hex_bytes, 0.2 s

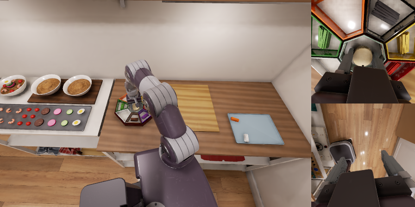R 523 590 -416, 0 100 0, 21 0 -98, 94. L -146 811 525, 0 100 1, 97 0 23, 50. Base. Head 78 56. Camera 843, 0 83 56, 100 0 0

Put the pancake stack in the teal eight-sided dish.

8028048028008008000008008058438017FC7F27AE800800800800800
